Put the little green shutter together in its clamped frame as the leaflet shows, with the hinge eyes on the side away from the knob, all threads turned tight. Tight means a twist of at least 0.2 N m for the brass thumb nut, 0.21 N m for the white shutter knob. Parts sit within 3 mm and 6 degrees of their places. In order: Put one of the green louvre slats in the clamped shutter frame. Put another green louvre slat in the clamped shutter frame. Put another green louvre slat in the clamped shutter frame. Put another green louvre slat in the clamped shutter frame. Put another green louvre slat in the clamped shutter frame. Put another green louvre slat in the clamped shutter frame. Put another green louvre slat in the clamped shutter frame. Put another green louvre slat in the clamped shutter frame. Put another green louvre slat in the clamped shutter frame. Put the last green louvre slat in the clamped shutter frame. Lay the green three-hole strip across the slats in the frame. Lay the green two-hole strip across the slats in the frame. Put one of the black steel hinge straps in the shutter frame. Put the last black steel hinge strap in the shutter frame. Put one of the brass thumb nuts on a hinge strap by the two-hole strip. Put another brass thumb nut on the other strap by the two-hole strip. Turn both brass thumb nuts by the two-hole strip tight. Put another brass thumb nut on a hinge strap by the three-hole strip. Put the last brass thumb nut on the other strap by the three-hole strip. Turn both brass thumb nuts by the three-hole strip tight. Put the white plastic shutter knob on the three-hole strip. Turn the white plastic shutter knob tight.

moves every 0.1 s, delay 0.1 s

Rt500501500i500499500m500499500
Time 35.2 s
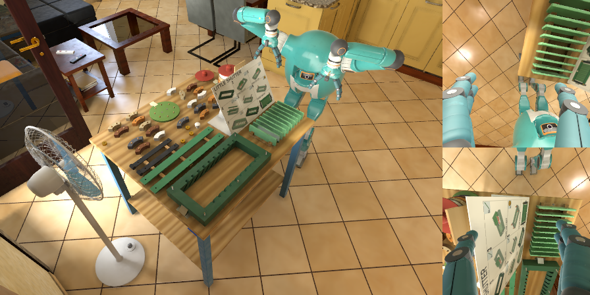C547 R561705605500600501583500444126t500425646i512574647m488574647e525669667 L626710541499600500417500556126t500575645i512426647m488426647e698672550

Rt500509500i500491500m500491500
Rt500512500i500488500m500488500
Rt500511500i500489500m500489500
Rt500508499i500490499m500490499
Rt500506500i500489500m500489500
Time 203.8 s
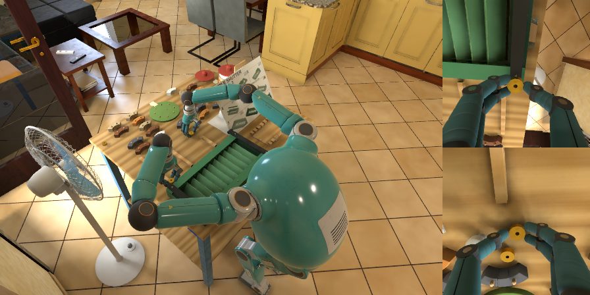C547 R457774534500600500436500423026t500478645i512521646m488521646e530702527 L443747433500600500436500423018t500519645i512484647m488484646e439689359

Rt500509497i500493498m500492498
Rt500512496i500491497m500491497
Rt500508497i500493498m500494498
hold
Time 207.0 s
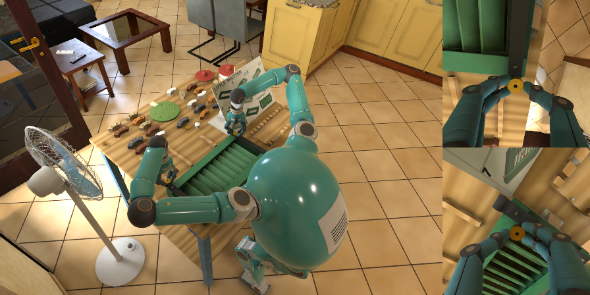C547 R516754512500600500600500496018t500482645i512517646m488517646e582688547 L437753437500600500437500422018t500519645i512484647m488484646e438691362

Rt500506498i500495499m500496499
Rt500507498m500495499 L500500499
R500500504t500506498 L503501498
R500502508i500495498 L506503496
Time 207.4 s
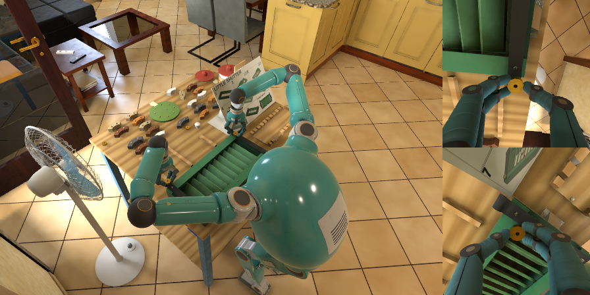C547 R516754512500600500600500496017t500483645i512517647m488517647e582688547 L437753437500600500437500422018t500519645i512484647m488484646e438691362

R500504513t500505498m500496498 L509504494
R500505515t500504499i500496499m500497499 L511505493
R500505511 L508506495
R500505505 L504505497
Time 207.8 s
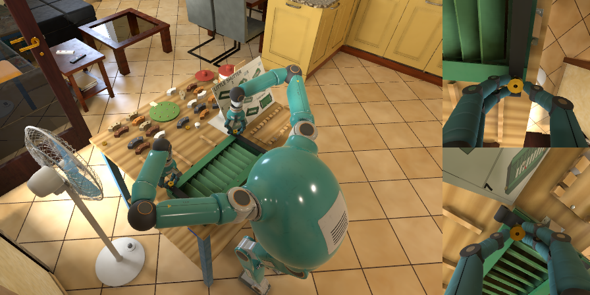C547 R516755518500600500600500495018t500482645i512517647m488516646e584690548 L441755434500600500437500422018t500519645i512484647m488484646e438691360

R500505502 L501504499
R500504501t500504499 L500504500
R500503500t500503499i500497499 L500503500
Rm500498499 L500502500
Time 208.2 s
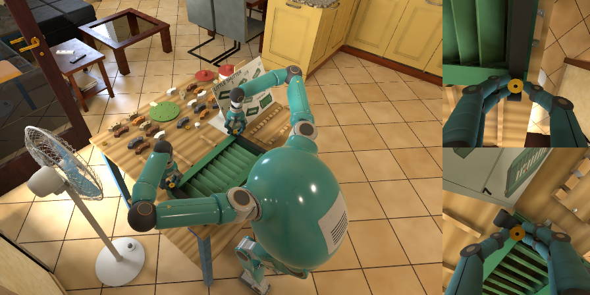C547 R516757519500600500600500496018t500482645i512517647m488517647e584691548 L442757434500600500437500422018t500519645i512484647m488484646e438692359

hold
hold
Rt500505498i500497499m500497499
Rt500506498i500496499m500496499
hold
Rt500507498i500495498m500495499
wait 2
R500501500500522500500t500506498e501496499 L500501500500521500500
R500501501500543500500 L500501500501543500500
R500501501499551500500 L500501500501552500500e501499500
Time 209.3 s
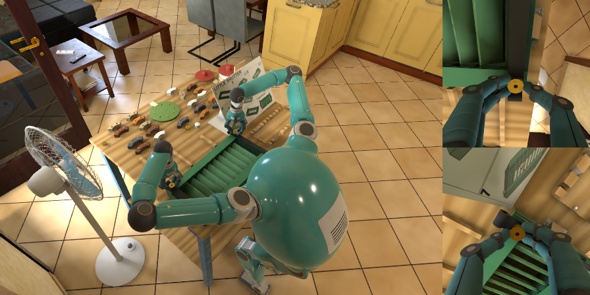C547 R516757519500600500599500483017t500482645i512517646m488516646e584690548 L442757434500600500429500430018t500519645i512484646m488484646e438692359

R500501502499552501500 L500501501500553500500
R500501502500553501500t500505498i500496499m500496499e502495498 L501501501500553500500t500491497i500507497m500507497
R500501502500553500500 L501501501500552499500
R501501502500553500500 L501501500500552499500i500507497m500507497
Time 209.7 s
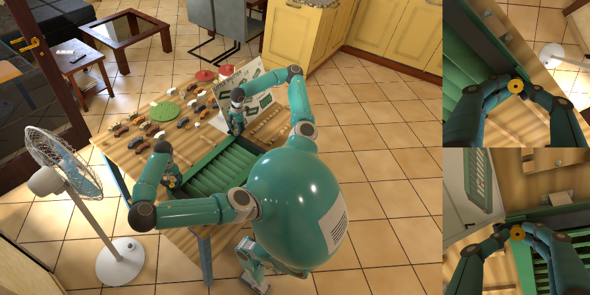C547 R516757519499600500559500419017t500483645i512517646m488517646e585689547 L442757434500600501400500501018t500519645i512484646m488485646e438693359

R501501502499553500500t500506498i500495499e501495498 L501501500500553500500t500489496i500508497m500508497
R501501501499552500500m500494498 L501501500500553500500t500487495i500509497m500509497
R501501501500552500500t500506498i500494498 L501501500500553500500t500486495i500510497m500510497
R501502501500553500500e501496498 L501501500500552500500e500499500
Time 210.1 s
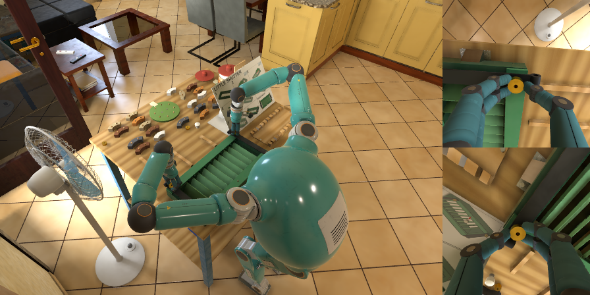C547 R517757519500600500484500401017t500483645i512518647m488517647e585687547 L442757434500600500430500571017t500519645i512484646m488485646e438694359

R502501501500553500500 L501501500500552500500
R502501501500552500500 L501501499500553499500t500487496m500509497
R501501501499552500500e500495498 L501501499500553499500
R501501500499553500500t500506498i500493498m500493498 L501501499500552499500t500489496i500508497m500508497
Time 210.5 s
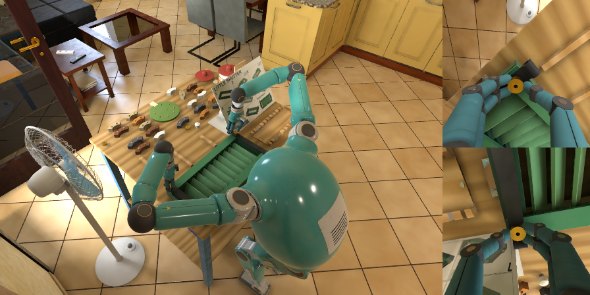C547 R517758519500600500419500441017t500483645i512518646m488517646e586686546 L443757434500600500501500600017t500519645i512484646m488485646e437694359

R502501500500553500500 L501501499500552500500m500507497
R501501500500552500500e500495498 L500501499500553500500t500491497i500507498m500506498
R501501500499552500500 L500500499500553499500
R501500500499553500500 L500500499500552499500e501498500
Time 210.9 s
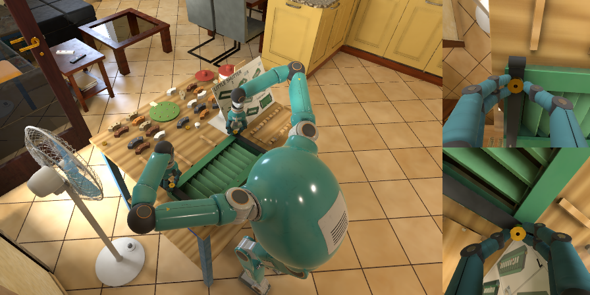C547 R517758519500600500401500515017t500483645i512518646m488517646e585683545 L443757434500600500572500570017t500519645i512484646m488485646e437695359

R501500500500553499500e499494497 L500500499500552500500
R501499499500552499500 L500499499500552500500
R501499499500552500500e499493497 L499499499500553499500
R501499500499552500500 L499499499500553499500t500492497i500507498m500506498
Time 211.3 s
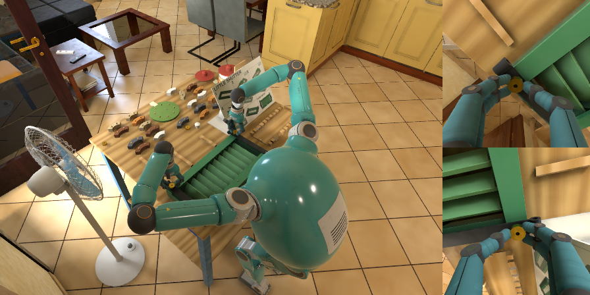C547 R517757518500600500441500581017t500483645i512518646m488516646e585681544 L443757433500600500600500499018t500519645i512483646m488485646e437695359

R500499500499553500500 L499498500501552500500
R500498500500553500500t500506498i500495498m500495498 L500498500500552500500
R500498500500552500500t500505498 L499498500500553500500i500506498
R500498500500552500500i500496499m500496499 L499498500500553500500m500506498e500500499
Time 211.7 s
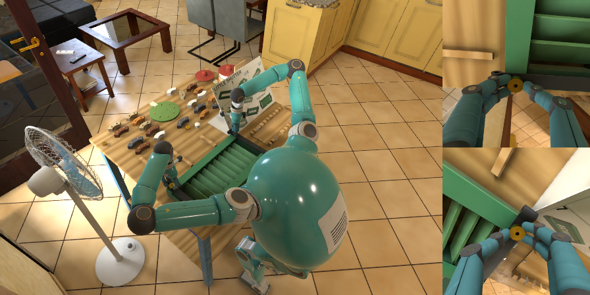C547 R517757518500600500515500599017t500482645i512517646m488516646e584679544 L442757433500600500570500429018t500519645i512483647m488484646e437697359

R500498500500549500500m500497499 L499498500500549500500t500493497
R500498499500531500500m500496499 L500498500500530500500
Rt500507498 L500498500500511500500
Lt500492497i500507497
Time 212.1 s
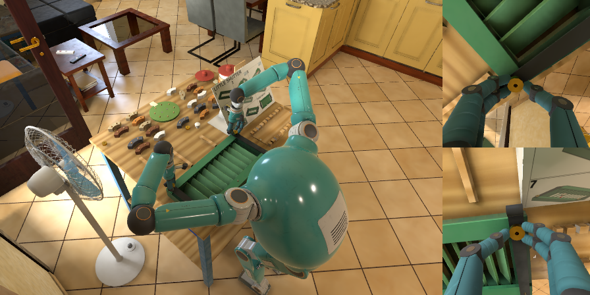C547 R516757518500600500572500569018t500482645i512517647m488516646e584678543 L442757434500600500512500401018t500519645i512483647m488484646e437697359

Lt500491497i500508497m500507498
R500500500500500500500t500505498m500497499 L500500500500500500500t500490497
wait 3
R501499499t500504499i500497499 L501499500t500492497i500507498m500506498
R501499499500496500500t500502500i500499500m500499500 L501498500500495500500t500497499i500503499m500502499
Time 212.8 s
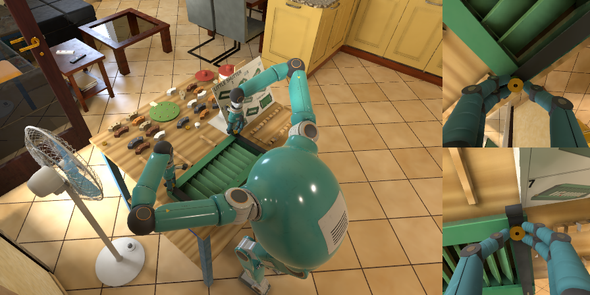C547 R516757518500600500573500568018t500482645i512517647m488516647e584678543 L442757434500600500510500401018t500519645i512483646m488485646e437697359

R500499500500477500500t500499500i500501500m500501500 L501499500500476500500t500501500i500499500m500499500
R501500501500456500500t500498500i500502500m500502500 L502500500500456500500t500502500i500498500m500498500
R501500501500447500500t500497500i500503500m500503500e502505503 L502500500500447500500t500503500i500496500m500497500
R500500501500446500500t500496500i500504500m500504500 L501499500500446501500t500504500i500496500m500497500
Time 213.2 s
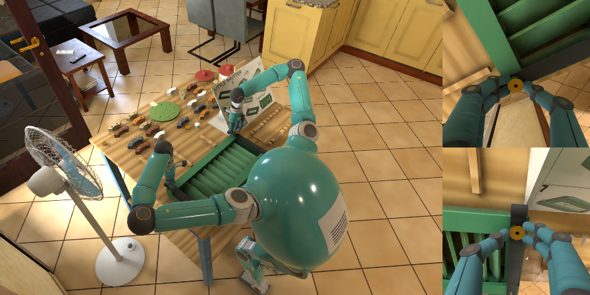C547 R517757518500600500546500589021t500480646i512519647m488518647e584680544 L442756434500600500543500410021t500520646i512482647m488483647e437697359

R500499500500446500500 L501499500500445501500t500502500
R501500500500445500500m500503500e501505502 L501500500500445500500m500497500e501496500
R501500500501445500500 L500500501500445500500
R501500501501446500500 L500500501500445501500
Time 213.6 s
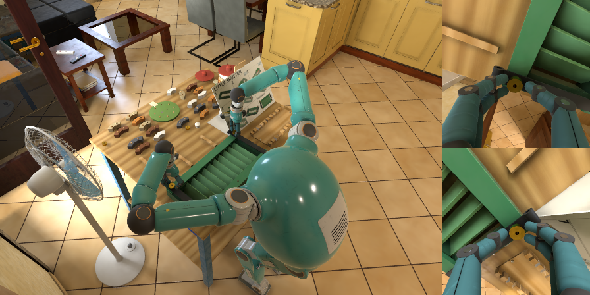C547 R517757518500600500467500594028t500477646i512522647m488521647e585682545 L443756434500600500595500470027t500523646i512479647m488480647e437696359

R500500501500446500500e501505502 L500501500500445501500
R500500501500445500500 L500500500500446500500
R500500500500445500500e501503501 L499499501500445500500e501496500
R500500500500446500500 L499500501500445500500
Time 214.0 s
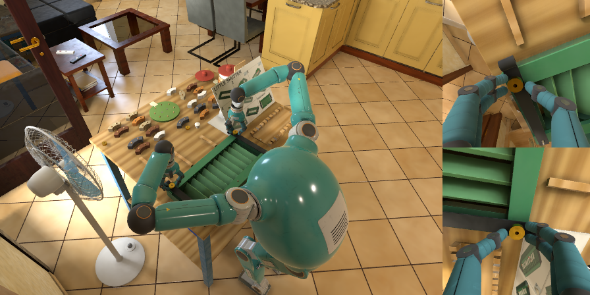C547 R517757519500600500408500540029t500476646i512523647m488522647e585684546 L443756434500600500587500549028t500523646i512478647m488478647e437696359

R500500501501446500500 L500500500500445501500
R500500501501445500500e500504502 L500500500500445501500
R500500501501445500500 L499500500500445500500
R499500501500446500500 L499500500500446500500
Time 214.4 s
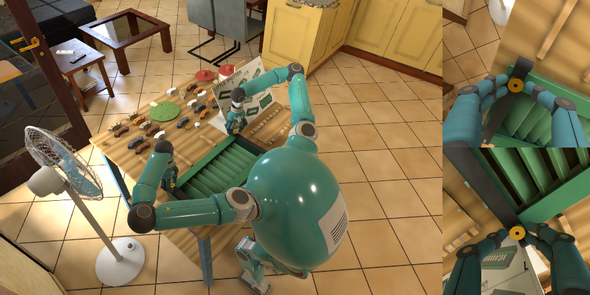C547 R517757519500600500408500461029t500476646i512523647m488522647e585686547 L443756434500600500523500597028t500523646i512478647m488478647e437695359

R500500500500446499500e499503501 L499501500499446500500e501497500
R499500500501445500500 L500500500499445500500
R499500500501445500500 L500499500500445501500
R500500500500446500500e500503501 L499500499500445501500
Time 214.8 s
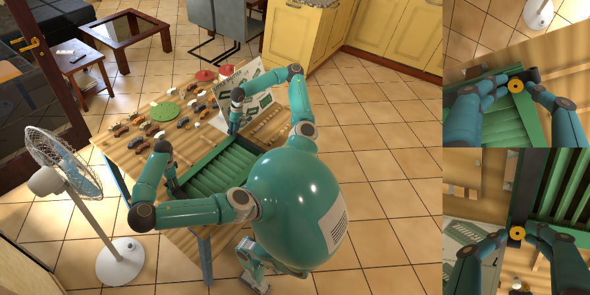C547 R517757519500600500466500406029t500476646i512523647m488522647e585688547 L442756434501600500444501583028t500523646i512478647m488478647e438694359

R499500500500446500500 L499500499500445500500
R499500500501445500500 L500500499500445500500
R500500500501445500500e499503501 L500500500500445501500e501496500
R500500499500446500500 L500500500500446501500
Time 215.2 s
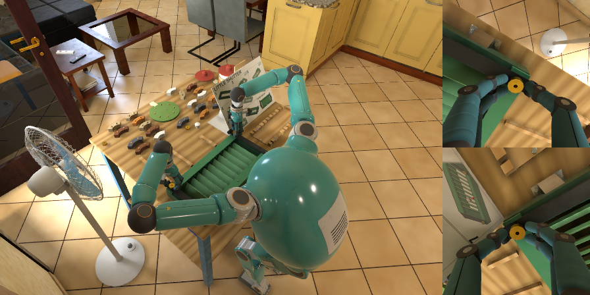C547 R516757519500600500545500411029t500476646i512523647m488522647e585690548 L442756434500600500401500515028t500523646i512478647m488478647e438694359

R500501499500446500500 L501500500500446500500
R499502500501445500500t500505500i500495500m500495500e499503501 L501502499500445500500t500496500i500504500m500505500
R499501499501445500500t500505498i500496499m500497499 L500502499500445500500t500495500i500505500
R500501499500450500500t500513495i500490497m500490497 L500501499500450500500t500499500i500501500m500501500e502495500
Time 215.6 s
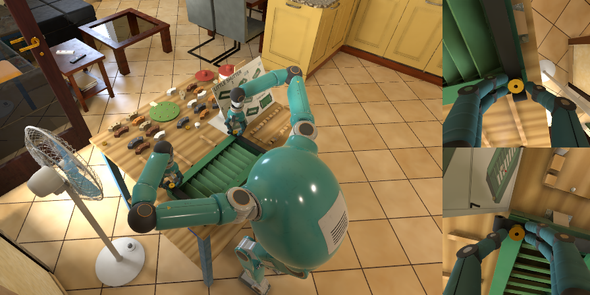C547 R516757519500600500596500472027t500477646i512522647m488521647e585691548 L442757434500600500421500438027t500522646i512479647m488479647e438693359

R500501500500472500500t500504499i500497499m500498499 L500500500500472500500t500492497i500506498m500506498
R500500500500499500500t500511497i500492498m500492498 L501500500500499500500t500486494i500510496m500511496
R501500500500526500500t500520492i500486495m500485495 L500500500500526500500t500485494i500512496m500513496
R501500501500545500500t500524488i500482493m500481493e500495498 L500500501500545500500t500488496i500508498m500510497
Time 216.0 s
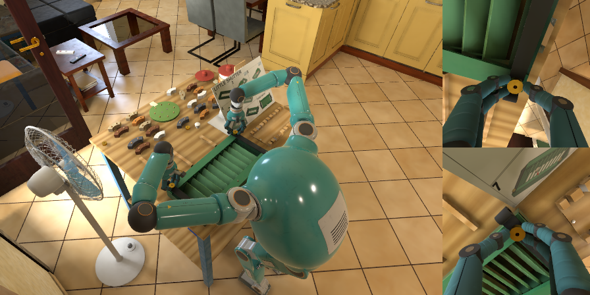C547 R516758519500600500599500513018t500482645i512517646m488518646e584693549 L442757433500600500453500412017t500518644i512484646m488482646e439692359

R501500501500553500500t500518492i500487495m500486495 L500500501500553500500
R501500500499555500500t500514494i500492497m500490497 L500500501500554499500
R501500500499555500500t500513494e500495498 L500500501500554499500t500487495i500508497
R501500500499555500500 L500500501500555500500
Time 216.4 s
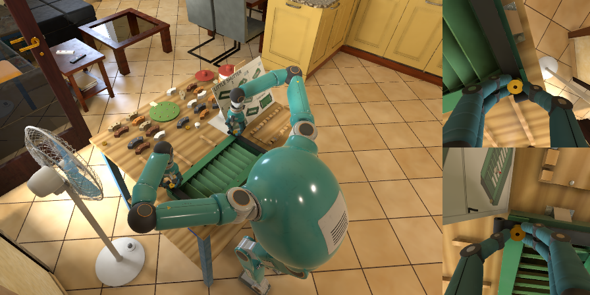C547 R516758519500600500582500443015t500483645i512516646m488516646e585691548 L442757434500600500406500465016t500517645i512485646m488483646e438693359

R501500500500554500500 L501500501500555500500
R501500500500554500500t500512495i500493498m500491497e500495498 L501500501500555500500e500499501
R501500500500555500500 L501500501500555499500t500489496i500507498
R501500500499555500500 L501500500500554499500
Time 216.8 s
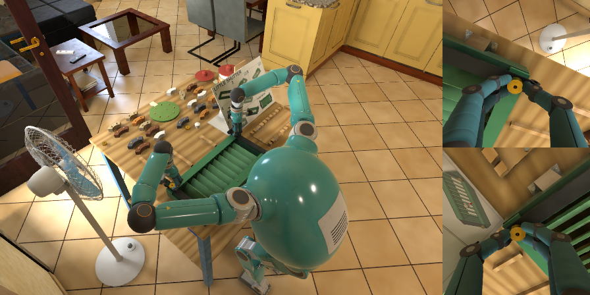C547 R517758519500600500515500401016t500483644i512516646m488516646e585689548 L442757434500600500411500545016t500517645i512485646m488483646e438694359

R500500500499554500500m500492497e499495498 L501500500500554500500t500490496i500506498m500508497
R500500500500555500500 L502500500501555500500
R500500499500555500500 L502500500500555499500t500491497m500507498
R500500499500554500500t500511496e500496498 L501500500500555499500e499500500
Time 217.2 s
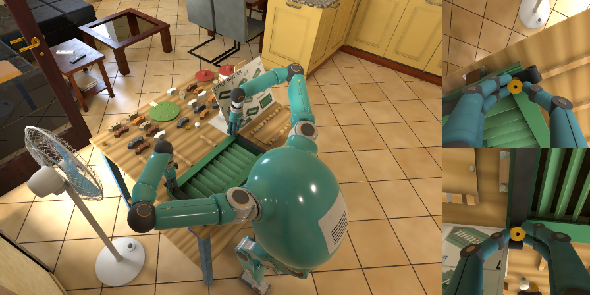C547 R517758519500600500438500422016t500483644i512516646m488517646e585687547 L442757434500600500472500596017t500517645i512484646m488483646e437695359

R500500500500554500500 L501500500500555499500
R500500500500555500500 L501500499500554500500
R500501500500555501500e501495498 L501501499500554500500i500506498
R500501500500555501500t500511496i500493498 L501501499500555499500
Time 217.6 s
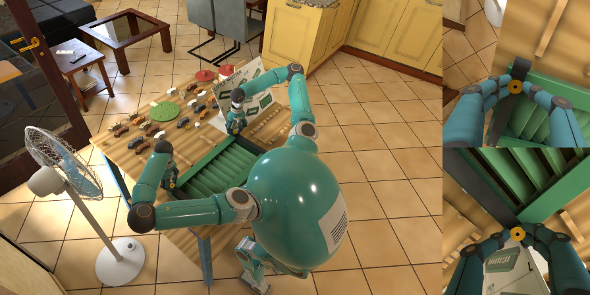C547 R517758519501600500400501491016t500483645i512516646m488517646e585686547 L442757434500600500551500586017t500518645i512484646m488483646e437695360

R499500500499555500500e499494497 L501500499500555499500t500492497i500505498m500506498e500500499
R499501500499555500500t500510496i500494498 L501500499500554500500
R499501500500554500500 L500501499500554500500
R500500500500554500500e498494497 L500501499500555499500i500506498
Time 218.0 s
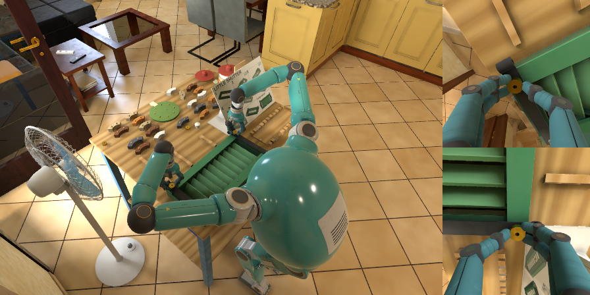C547 R517758518500600500426500567016t500483645i512516646m488516646e585684545 L443757434500600500598500522017t500517645i512484646m488483647e437696359

R500500501500555500500 L500500499500555499500t500491497i500507498m500508497
R499501501500555500500 L500500499500554499500e500501498
R500501501499555500500 L500501499500554500500
R500500501499555500500e500494497 L499501499500555500500
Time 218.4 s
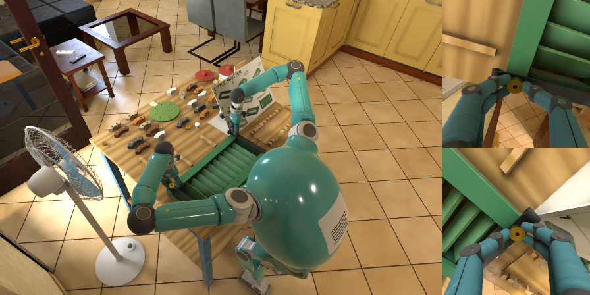C547 R517758518500600500498500600016t500483645i512516646m488516646e584681544 L443757434500600500583500444017t500517645i512484646m488483646e437697359

R500501501500554500500 L499500499500555499500
R500501501500551500500 L499500500500551499500e500500500
R500501501500532500500 L500501500500532500500
R500501500500511500500
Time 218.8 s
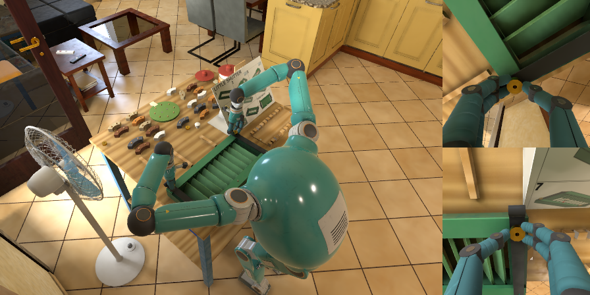C547 R516758519500600500570500571016t500483645i512516646m488516646e584679543 L442757433500600500517500402017t500517645i512484646m488483646e437698359

L500500500
R500500500500500500500
Rt500509496i500496498m500494498 Lt500494497i500505498m500506498
Rt500503499i500498499m500498499 Lt500498499i500502499m500502499
R501500500500495500500t500499500i500501500m500501500 L500500500500496500500t500501500i500499500m500499500
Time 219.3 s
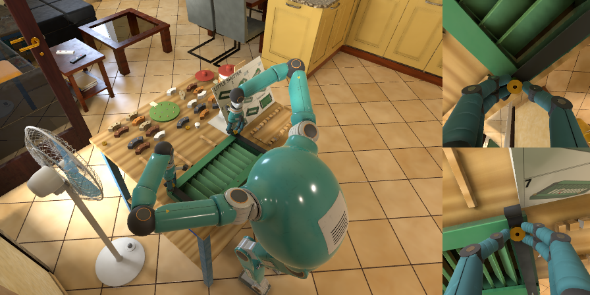C547 R516758519500600500577500564017t500483645i512516646m488517646e584679543 L442757433500600500508500400017t500517645i512484646m488483646e437697358

R501499500500476500500t500498500i500502500m500502500 L500500500500477500500t500502500i500498500m500498500
R501499500500456500500t500497500i500503500m500503500e501503501 L501499501500456500500t500503500i500497500m500497500
R501498500501447500500m500503500 L500498501500447500500t500503500i500497500m500497500e501496502
R501498500501445500500i500502500 L500498500500445501500m500498500
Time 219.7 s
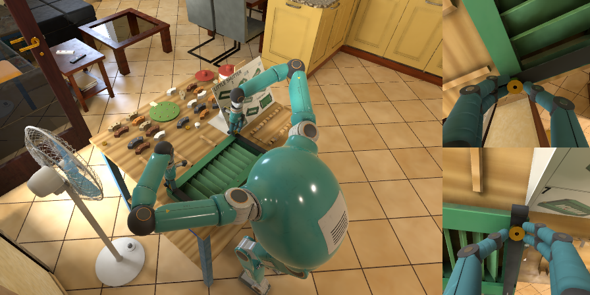C547 R517758519500600500542500591023t500479645i512519646m488519646e584680544 L443757434500600500550500413023t500520645i512481646m488480646e437698359

R501499500500445500500m500501500 L500499500500445501500
R500500501500445500500i500501500e501504502 L501500501500445500500t500501500i500498500
R500500501501445500500t500499500i500502500m500501500 L500500501500445500500m500499500
R500500500501445500500 L500500501500445500500t500501500e501495502
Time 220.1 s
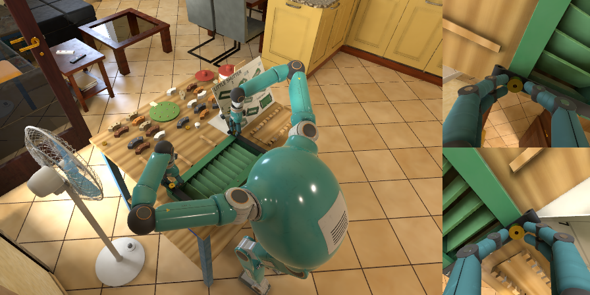C547 R517757519500600500462500592025t500479645i512520646m488520646e585682545 L443756434500600500597500477026t500522645i512479646m488479646e437696359

R501500500500445500500t500499500 L500500501500445500500
R501500501500445500500 L500499501500445501500
R500500501500445500500i500501501m500501501e500504501 L500500500499445500500
R499500500501445500500t500499501 L500500500500445500500
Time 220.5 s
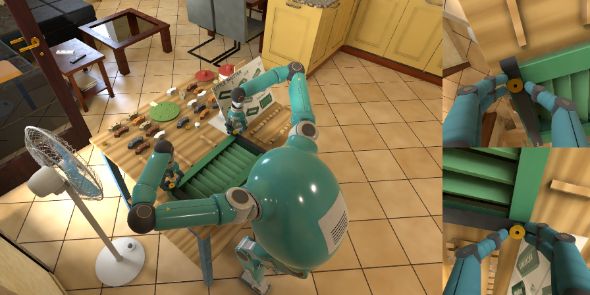C547 R517757519500600500406500534027t500478645i512522646m488521646e585685546 L443756434500600500583500556028t500523645i512478646m488478646e437695359

R499500500501445500500 L499500501500445501500
R500500501500445499500e500504502 L499500501500445501500e500497501
R500500502500445499500 L500500500500445500500
R500500500501445500500 L500500499500445500500
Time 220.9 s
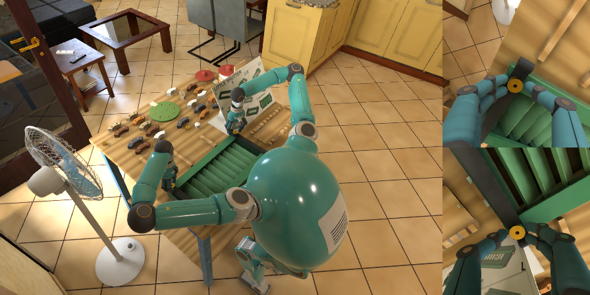C547 R517757519500600500411500454029t500477646i512523647m488522647e585686547 L442756434500600500515500599028t500523645i512478646m488478646e437695360

R500501500501445500500e500503501 L499501499500445500500e501497500
R500500500500445500500 L499500500500445500500
R499500500500445500500 L499499500500445501500
R499500500500445500500e500503501 L500500500499445500500
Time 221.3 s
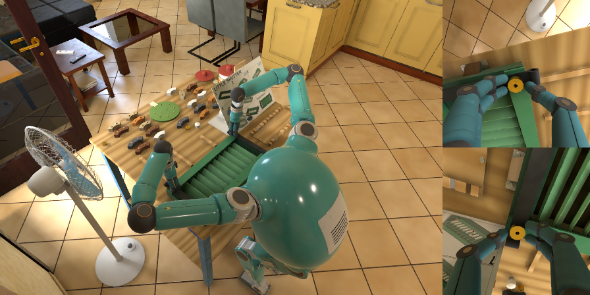C547 R517757519500600500473500404029t500477646i512523647m488522647e585688547 L442756434500600501437500578028t500523645i512478646m488478646e438694359

R499500500500445500500 L500500500499445500500e501496500
R499500500501445500500 L500500499500445500500
R500500500501445500500 L500500499500445501500
R500500499500445500500e499503501 L500501499500445501500
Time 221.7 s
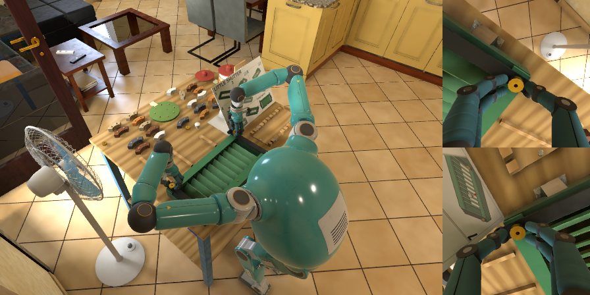C547 R516757519500600500553500415029t500477646i512523647m488522647e585690548 L442756434500600500400500507028t500523645i512478646m488478646e438693359

R499501499500445500500 L500501500500445500500
R499501500501445500500t500505500i500495500m500495500 L500501499500445500500t500497500i500503500m500504500
R500502500501445500500t500506500i500494500m500494500e500504501 L500501499499445500500t500496500i500504500m500505500e500498500
R500501499500449500500t500502499i500498499m500498499 L501501500500450500500
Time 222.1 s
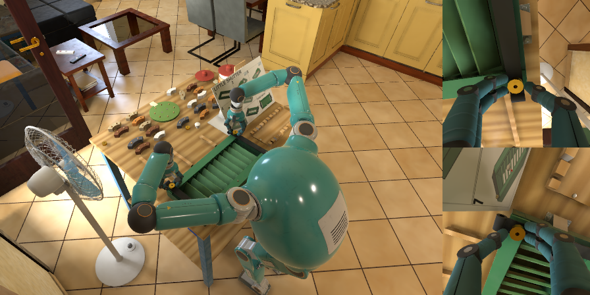C547 R516757519500600500598500481025t500479646i512521647m488520647e584692549 L442757433500600500428500431025t500521645i512479646m488479647e438693359

R500501499500471500500t500508497i500494498m500494498 L501501500500472500500t500501500i500499500m500501500
R500501500500499500500t500511496i500493497m500492497 L500501500500499500500t500493498i500505499m500506498
R500500501500526500500t500514495i500490497m500489497 L500500500500526500500t500483493i500512496m500513495
R501500501500545500500t500512496i500492498e502495498 L500500500500545500500t500484494e500499501
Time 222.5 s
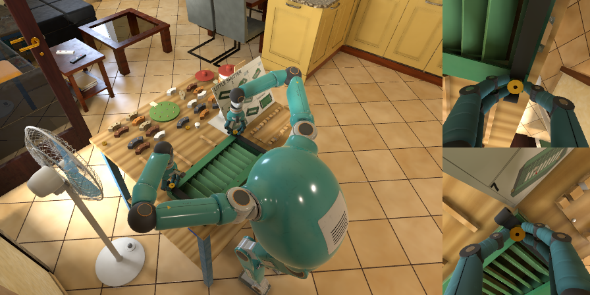C547 R516758519500600500600500508018t500483645i512516646m488518646e584693549 L442757433500600500448500415019t500518645i512483646m488483646e438693359

R501500501500553500500 L500500501500553500500t500488496i500507498m500509497
R501500501499555500500t500511496 L500499501500554499500t500488496i500508498m500510497
R500500501499555500500e502495499 L500500501500555499500t500486494i500508497m500511496
R500500500500555500500 L500500501500555500500t500485494i500509497m500512496
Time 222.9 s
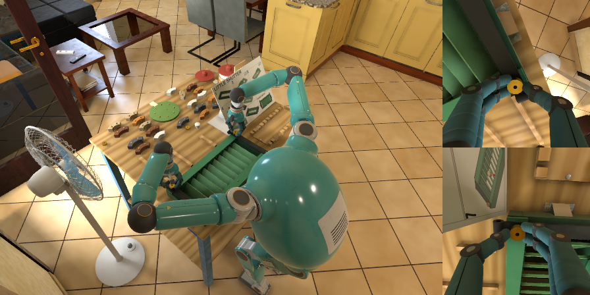C547 R516758519500600500576500435017t500483645i512516646m488518646e585692548 L442757434500600500403500476016t500517645i512484646m488484646e438693359

R501500500500554500500t500510496 L501500501500555500500t500484494i500510497
R501500500500554500500t500509497i500494498m500491497e501496498 L501500501500555500500i500510496m500513495e499500501
R501500500500555500500t500507498i500496499m500494498 L501500501500554499500t500485494i500509497m500511496
R501500500500555500500 L501500501500554499500t500487495i500508497m500510497
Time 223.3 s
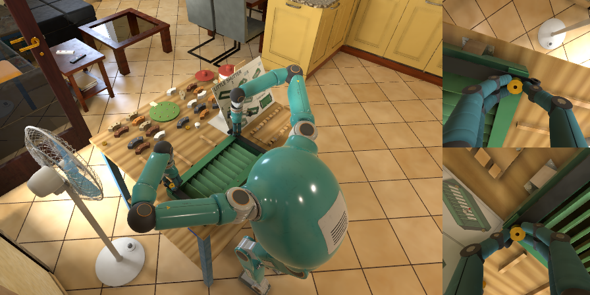C547 R517758519500600500505500400017t500483645i512516646m488517647e585690548 L442757434500600500416500555016t500517645i512485646m488484646e438694359

R500500501499554500500i500496498e501494498 L501500501500555499500t500488495i500507497m500509497
R500500500499554500500t500506497 L502500500501555499500t500489496i500506498
R500500500500555500500t500505498i500496498m500495498 L502500500501554500500t500490496m500508497e501498499
R500500500500555500500i500496499 L502500500500554500500
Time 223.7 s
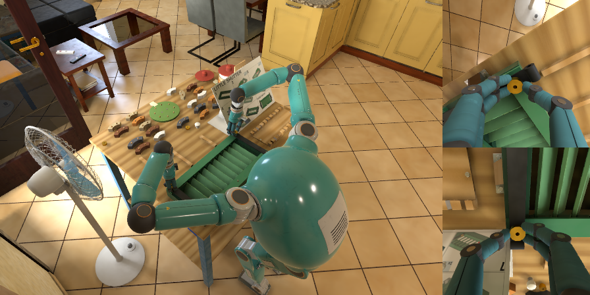C547 R517758519500600500430500428017t500482645i512516646m488518646e585688547 L442757434500600500483500598016t500517645i512484646m488484646e437695360

R500500500500555501500t500507498m500494498 L501500500500555500500i500506498
R500500500500555500500t500511496i500493497m500492497e500495498 L501500499500555499500t500491497
R500500500500554500500i500492497m500491497 L501500499500555499500
R500500500500554500500 L501500499500555500500
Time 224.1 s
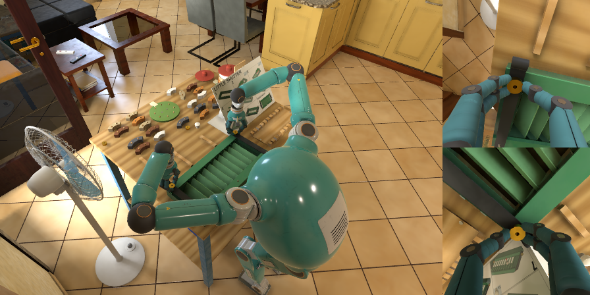C547 R517758519500600500400500502017t500483645i512516646m488517646e585686546 L442757434500600500560500580016t500517645i512484646m488484646e437695360

R500500500500555500500m500492498e500494498 L501500499500554500500e500500499
R499500500500555500500 L501500499500554500500
R499500500500555501500 L500500499500555499500
R499500501500555501500e501493497 L500500499500555499500i500506498m500507498
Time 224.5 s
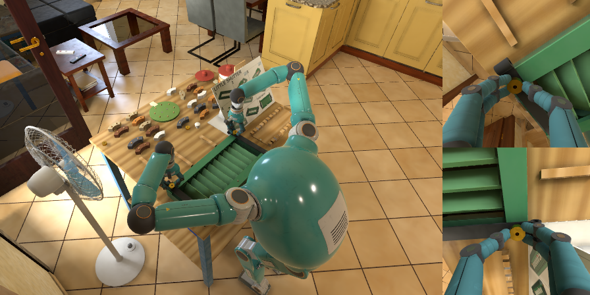C547 R517758518501600500433500574017t500483645i512516646m488516646e584684546 L443757434500600500599500511016t500517645i512484646m488484646e437696359

R499500501499554500500t500509497i500494498m500493498 L500500499500554500500t500492497e500501499
R499500501499554500500m500494498 L500500499500554500500i500505498
R499501501500555500500t500509497 L499501499500555500500
R499500501500555500500t500509497i500495498m500495498 L499501499500555499500e501499499
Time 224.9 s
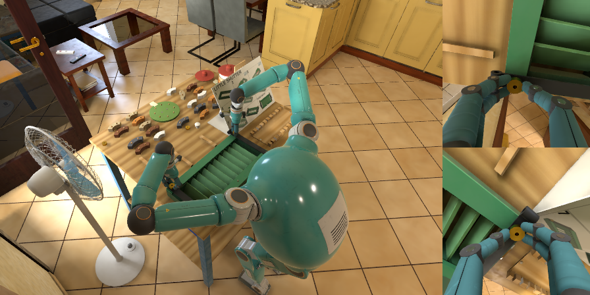C547 R517758518500600500508500600017t500482645i512515646m488516646e584681545 L443757434500600500576500435017t500517645i512484646m488483646e437697359

R499500501500555500500t500508497 L499500500500554499500
R500501501500551500500i500496499e500493497 L499500500500550500500
R500500501500532500500 L499500500500532500500
Rt500509497i500495499 L500500500500512500500t500493498i500505499
